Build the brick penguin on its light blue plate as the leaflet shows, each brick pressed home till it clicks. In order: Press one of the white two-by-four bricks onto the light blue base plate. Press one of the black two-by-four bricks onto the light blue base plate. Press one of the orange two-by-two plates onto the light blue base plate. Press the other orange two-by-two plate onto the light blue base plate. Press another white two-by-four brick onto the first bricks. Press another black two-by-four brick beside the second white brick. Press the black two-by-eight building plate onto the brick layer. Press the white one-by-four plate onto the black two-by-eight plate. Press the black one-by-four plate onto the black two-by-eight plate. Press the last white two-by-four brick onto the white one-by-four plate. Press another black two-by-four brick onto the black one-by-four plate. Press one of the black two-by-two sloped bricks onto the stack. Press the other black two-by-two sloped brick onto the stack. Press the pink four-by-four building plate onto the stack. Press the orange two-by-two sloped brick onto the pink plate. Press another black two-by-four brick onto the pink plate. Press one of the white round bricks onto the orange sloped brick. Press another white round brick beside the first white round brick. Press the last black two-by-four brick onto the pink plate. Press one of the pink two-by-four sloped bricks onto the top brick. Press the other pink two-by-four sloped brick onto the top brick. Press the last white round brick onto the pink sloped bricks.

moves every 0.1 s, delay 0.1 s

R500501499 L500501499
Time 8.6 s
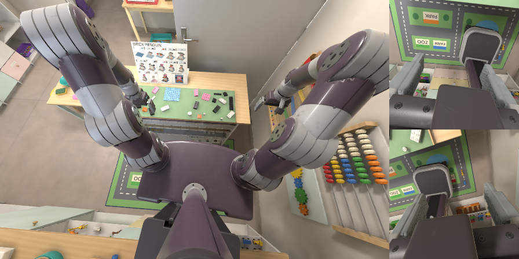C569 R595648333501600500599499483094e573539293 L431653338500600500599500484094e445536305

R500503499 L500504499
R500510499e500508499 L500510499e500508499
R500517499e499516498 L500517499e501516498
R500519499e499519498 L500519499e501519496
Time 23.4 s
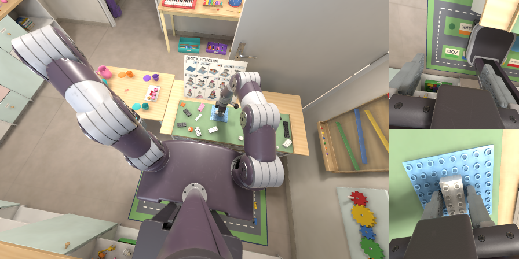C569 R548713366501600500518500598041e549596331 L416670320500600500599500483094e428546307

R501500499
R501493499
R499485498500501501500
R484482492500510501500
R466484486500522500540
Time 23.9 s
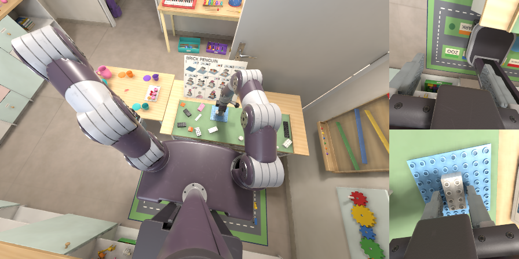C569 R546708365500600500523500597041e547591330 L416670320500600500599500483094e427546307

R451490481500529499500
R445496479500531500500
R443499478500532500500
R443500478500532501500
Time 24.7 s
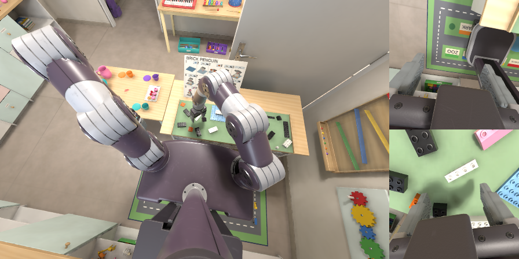C569 R501704349501600500591499542081e516586319 L416670320500600500599500483094e428546307

R448500480500529501500
R454500482500525501500
R465500486500516501500
R476501490500507501500
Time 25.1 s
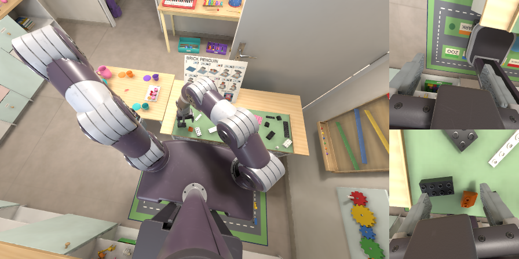C569 R481704342501600500600499508081e505588313 L416670320500600500599500483094e428546307

R487501494
hold
hold
hold
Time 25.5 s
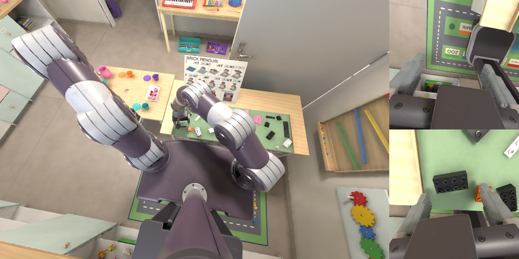C569 R479704341500600500600500508081e503589312 L416670320500600500599500483094e428546307

R499510500
R497519501500501500500
R497523501
R498521500
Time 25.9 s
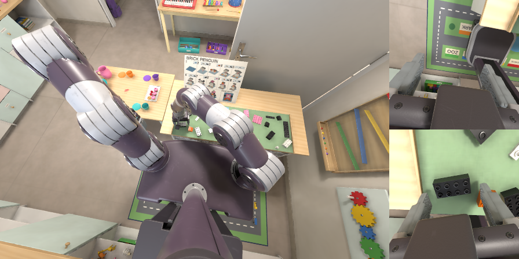C569 R477710342500600500600500507081e502595312 L416670320500600500599500483094e428546307

R499516499
R500509499
R500504500
hold
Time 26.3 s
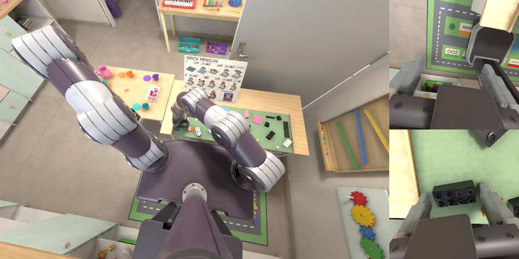C569 R477715342500600500600500507081e501599313 L416670320500600500599500483094e428546307

hold
R501500499500500500460
R501501499500500500460
R501501499500500500460
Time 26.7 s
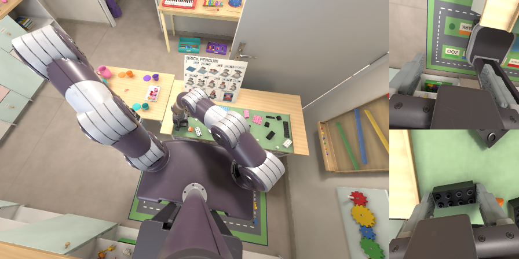C569 R477715342500600500600500507062e501599313 L416670320500600500599500483094e428546307

R501501499500500500490
R500500499500500500490
R500500499500500500490
hold
hold
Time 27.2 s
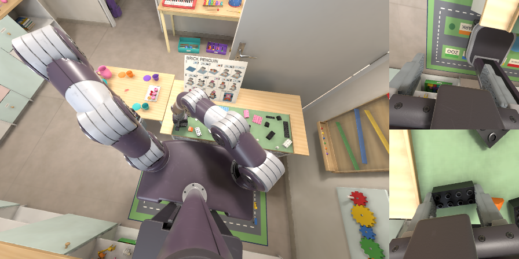C569 R477715342500600500600500507062e501599313 L416670320500600500599500483094e428546307

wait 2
R503492500500502500500
R507483502500503500500
R522478508500505500500
R538479514500507500500
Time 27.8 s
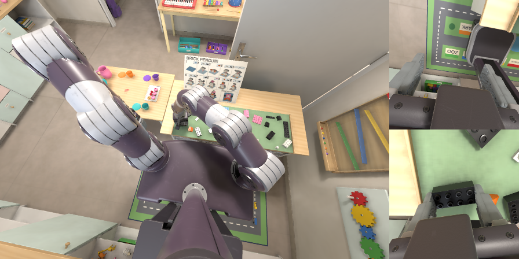C569 R481709343500600500600500503062e504593314 L416670320500600500599500483094e428546307

R550486520500508500500
R555494523500509500500 L501500499500500500500
R558499523500509499500
R557499523500509499500
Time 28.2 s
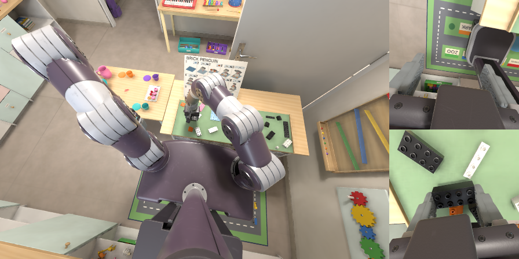C569 R502705352499600500600501491062e518588321 L416670320500600500599500483094e428546307

R551499520500508499500
R543499517500506499500
R531500512
R521501508
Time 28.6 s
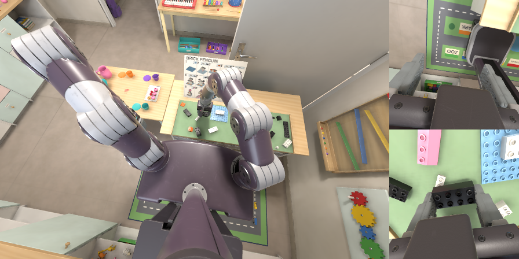C569 R520704360500600499598500482062e530587326 L416670320500600500599500483094e427546307

R510501504
R504500501
R501500499
hold
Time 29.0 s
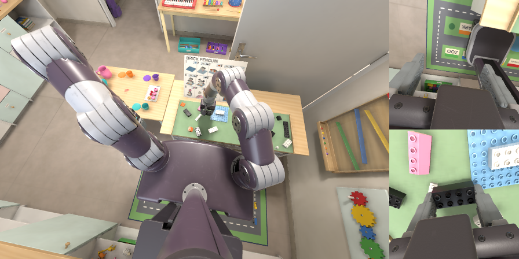C569 R523704361500600500598500483062e532587326 L416670320500600500599500483094e428546307

B500499500
B500490500
B500476500
B500461500
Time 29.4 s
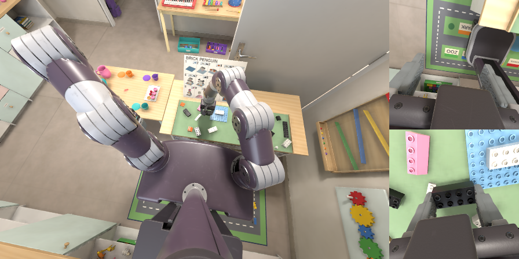C569 R524704361501600499598499483062e535587326 L417671320501600500599499483094e431546307

B500452500
R504501499501501501500 B500452500
B500461500
B500477500
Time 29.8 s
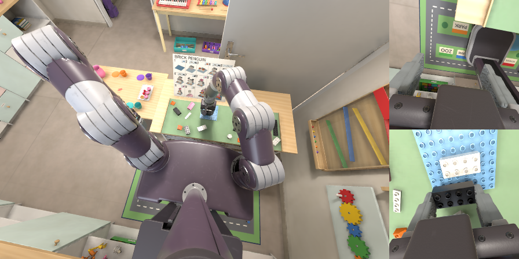C569 R521704361499600500598501482062e529587327 L415670320499600500599501483094e425546307

hold
hold
hold
hold
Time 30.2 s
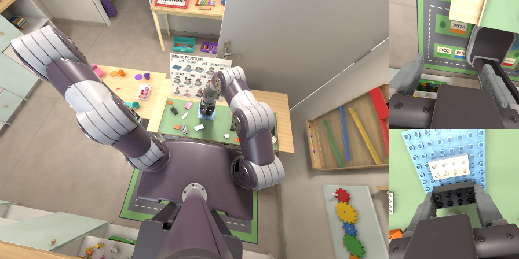C569 R523704361500600500598500482062e533587326 L416671320500600500599500483094e429546307

hold
hold
L501501499
hold
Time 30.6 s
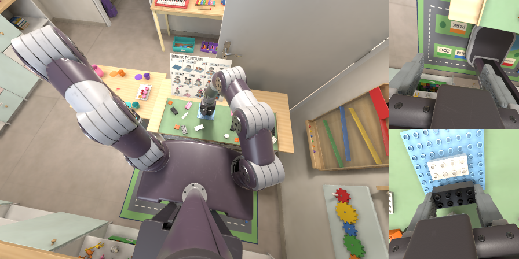C569 R522704361500600500598500482062e531587326 L416670320500600500599500483094e427546307

hold
hold
R501505499
R501511500
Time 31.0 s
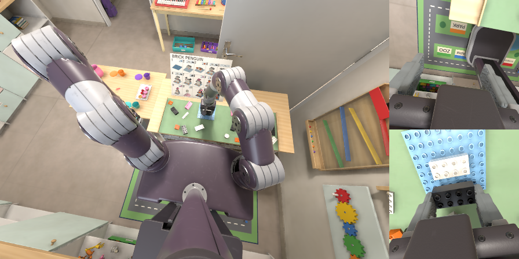C569 R522705361500600500598500482062e532588327 L416670320500600500599500483094e428546307

R500516501
R500518501
R502516499
R503512499
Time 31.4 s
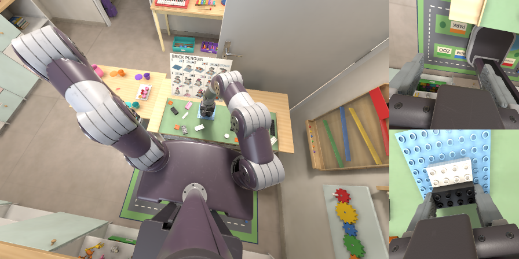C569 R523711361500600500598500482062e531594327 L416670320500600500599500483094e428546307

R502506500
hold
R500503501
R499503501
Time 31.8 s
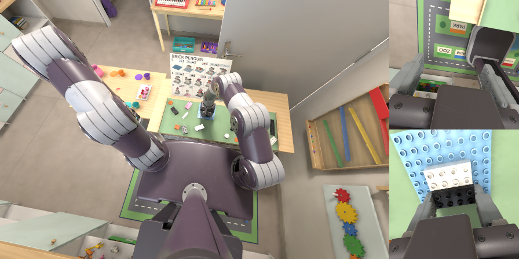C569 R523712362500600500598500482062e532595328 L416670320500600500599500483094e428546307

R498502500
R499502499
R500505498
R502509497500500500500
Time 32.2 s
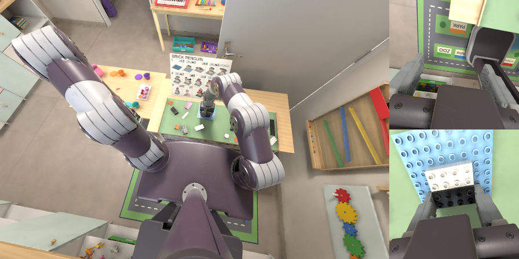C569 R522712362500600500598500482062e531596328 L416670320500600500599500483094e428546307

R502514496499500500500
R502517495
R502515495
R502514495
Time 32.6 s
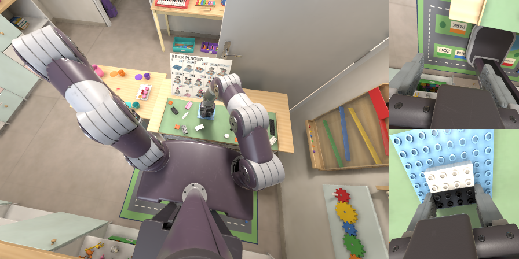C569 R522714363500600501598500482063e531597329 L416671321500600500599500483094e428546308

R502509497
R501503498499500500500
R501502498
hold
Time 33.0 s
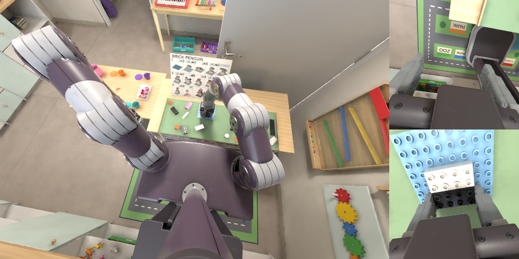C569 R522713362500600500598500482062e531596328 L416670320500600500599500483094e428546307

hold
hold
R501502498500500500511
hold
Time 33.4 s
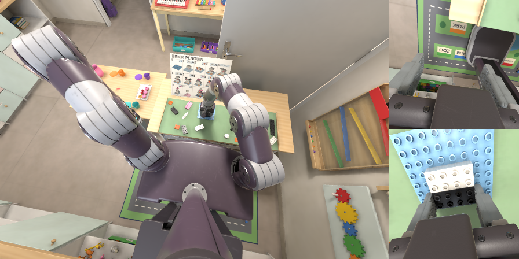C569 R522713362500600500598500482073e531596328 L416670320500600500599500483094e428546307

hold
hold
R501499499
R501490499
R504480496
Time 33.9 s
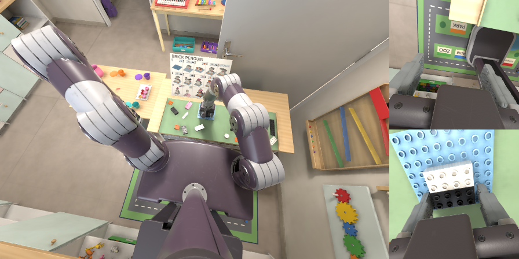C569 R523713362500600500598500482073e531595328 L416670320500600500599500483094e428546307

R520479482
R538485466500500500460
R550492456500500500460
R553497453499500500460
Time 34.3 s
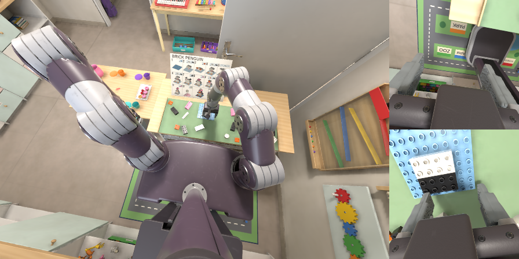C569 R533705353500600501598500482073e540583325 L416670320500600500599500483094e428546307

R553500452
R552500453
R552499452e544491496 Le501499498
R552499452500500500484e549493495 Le502499497
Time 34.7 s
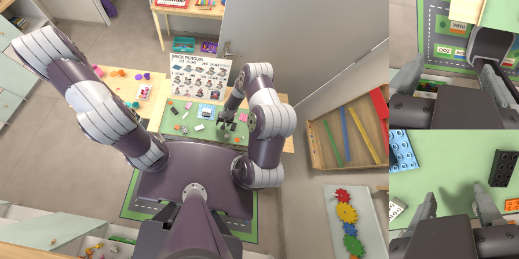C569 R554705334500600500598500482034e556578323 L416670320500600500599500483094e428546307

R548500455
R542501462
R531501472
R520501481
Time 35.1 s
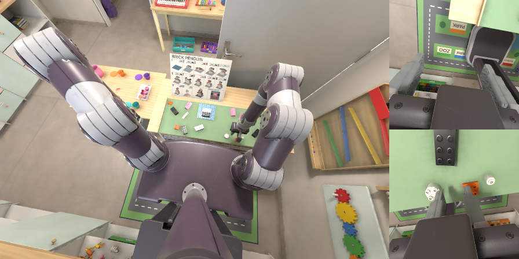C569 R573704316499600501598501482031e575578318 L416671320500600500599500483094e427547307

R510501491
hold
R501501499
hold
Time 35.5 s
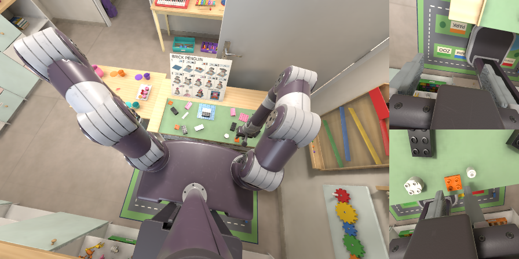C569 R576704313499600501598501482031e577578317 L416671320500600500599500483094e428547307

R500502499
R500511499
R499520499
R499524499500499500500
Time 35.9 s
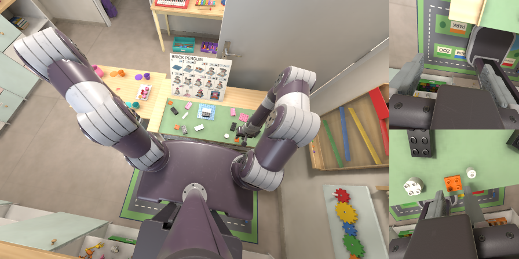C569 R576708313500600500598500482031e578582318 L416671320500600500599500483094e428547307

R500522499
R500517499
R500510499
R500505499
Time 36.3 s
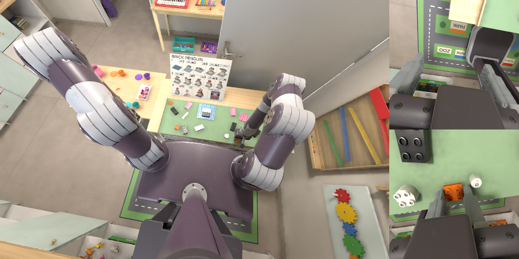C569 R575715313500600500599500483031e578589319 L416671320500600500599500483094e428547307

hold
hold
R500500499500500500469
hold
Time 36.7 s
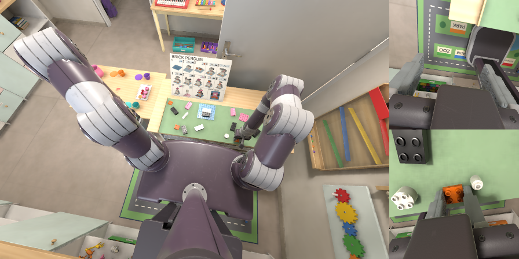C569 R576716313500600500599500483024e578590319 L416671320500600500599500483094e428547307

hold
hold
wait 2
R499492501
R496483505
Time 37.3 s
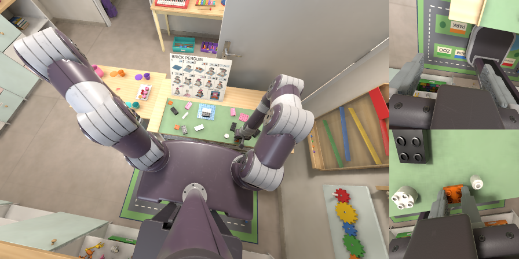C569 R575714314500600500599500483025e578588319 L416671320500600500599500483094e428547307

R485478516
R474479529
R465486539
R461495544
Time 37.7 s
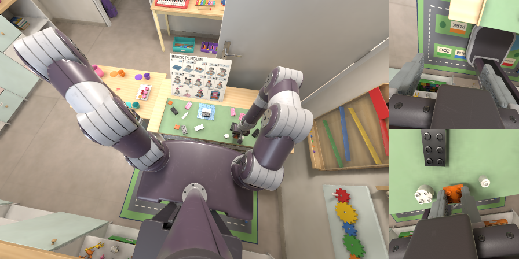C569 R568706322500600500599500483025e565579322 L416671320500600500599500483094e428547307

R460501546
R460502546
R459501546
R458500547
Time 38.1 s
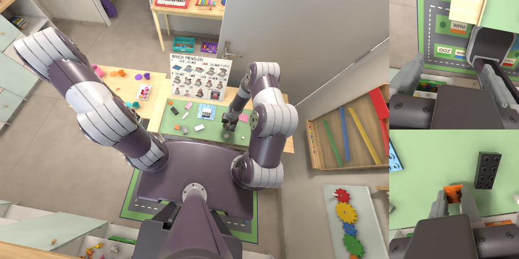C569 R551706341500600500599500483025e549581326 L416671320500600500599500483094e428547306

R458500547501501501500
R459501547
R459501547
R460501546
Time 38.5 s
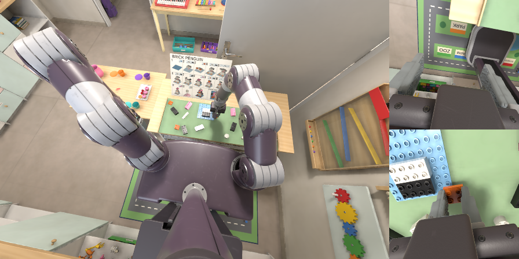C569 R535705361500600500598499482025e538588329 L416671320500600500599500483094e428547306

R463501542
R469502535
R478503524
R486504515
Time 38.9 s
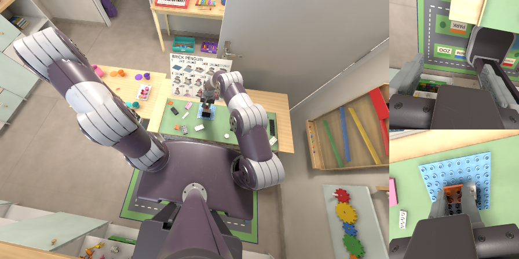C569 R520705377500600500598500482025e532600330 L416671320500600500599500483094e428547306

R494503508
hold
hold
hold
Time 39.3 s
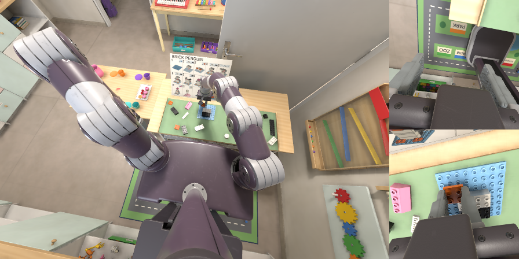C569 R518706380500600500598500482025e531602330 L416671320500600500599500483094e428547306

R501504498500501500500
R501508498
R501513498
R501516498
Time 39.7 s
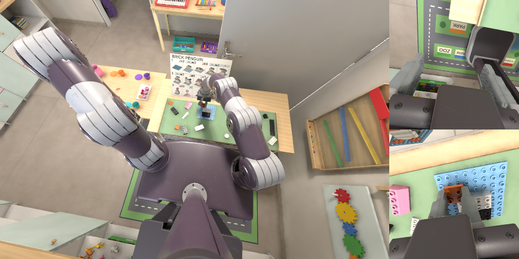C569 R518709380500600500598500481025e531605330 L416671320500600500599500483094e428547306

R500515498
R499511498
R499506497
hold
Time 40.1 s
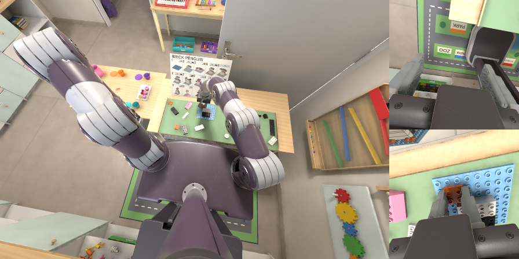C569 R517713380500600500598500481025e531609330 L416671320500600500599500483094e428547307

R502503496
R504503497
hold
hold
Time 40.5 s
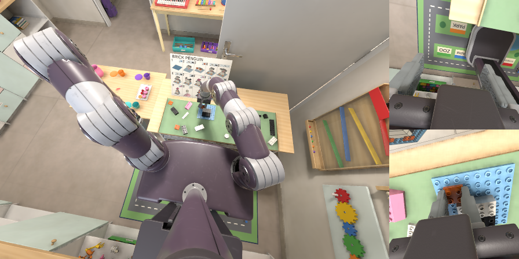C569 R518713380500600501598501481025e531608330 L416671320500600500599500483094e428547306

R502505498
R501509498499500499500
R501512497
R501513497499500500500
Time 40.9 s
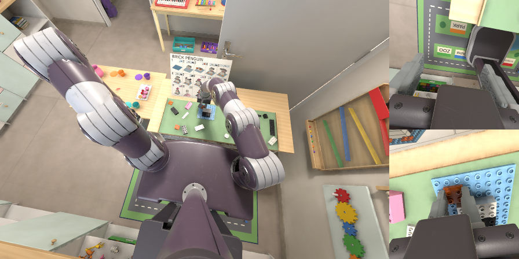C569 R518714380500600500598500481025e531610331 L416671320500600500599500483094e428547307

R501513496
R501512497
R501507498
R501502499500500500500
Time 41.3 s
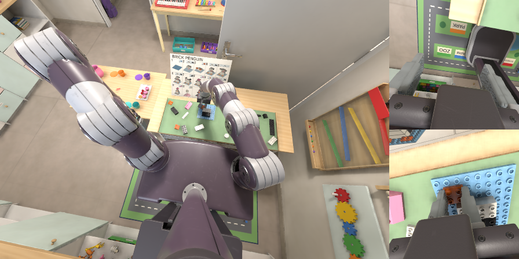C569 R518714380500600500598500481025e531611331 L416671321500600500599500483094e428547307

R501501499
hold
hold
R501500499
hold
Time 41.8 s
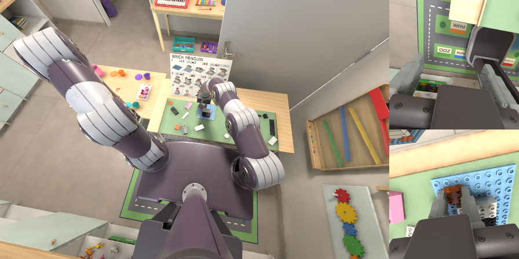C569 R518714380500600500598500481025e531610330 L416671320500600500599500483094e428547306

hold
hold
R500500499500500500511
hold
L501501499500500500460
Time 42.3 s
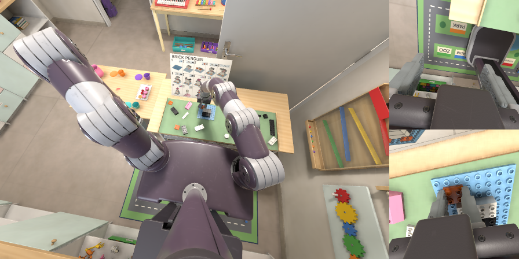C569 R518714379500600500598500481036e531610330 L416671320500600500599500483094e428547306

R501493499 L504504505500497500460
R502483498 L509508514500492500460
R513476488 L516514528500485500477
R527474474 L522520540500478500500
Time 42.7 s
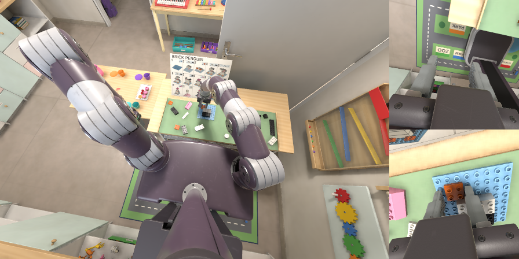C569 R520708378500600500598500481036e532601330 L419674326500600499600500494030e430550312

R538476462 L527524548501473500500
R543479456 L529525551501472500500
R545482453 L529525552501472500500
R545483453 L528525552501471500500
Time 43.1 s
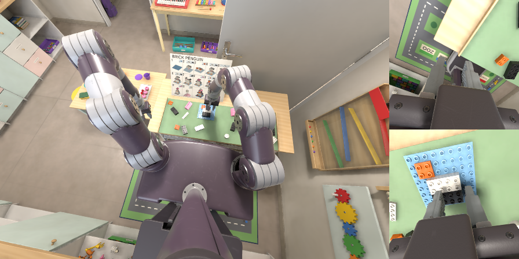C569 R535699361500600501598501481036e540581327 L429684347500600499595501533031e438561327

R545484453 L528526553501471500500
R544484454499499499500 L528526552502472500500
R545484454 L529526553502471500500
R545483454 L529525552502471500500
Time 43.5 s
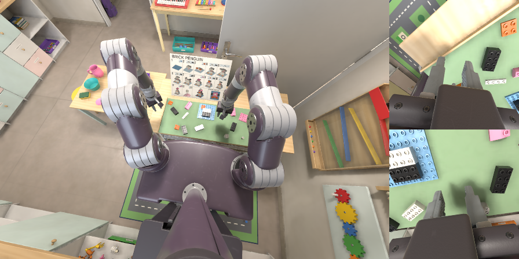C569 R551692345500600501598500482036e553568320 L439693366499600499577501564031e447575339

R544484454 L526523547502474500500
R544484454499500500500 L522520541502478499500
R544484454 L516515531502485499500
R543484454 L511510521
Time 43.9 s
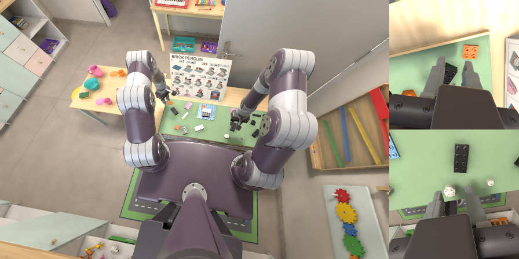C569 R571684324500600501598500482036e567559310 L449703386500600499549501587031e453590345

R543484453 L506505511501499500500
R544484453
R544484455499499500500
R544484456
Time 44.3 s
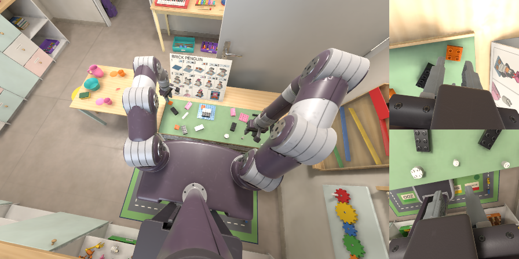C569 R589677305500600500599500483036e583551297 L451704389500600499548501588031e454593347

R540485460
R536486464
R527489473500500500500
R519492482
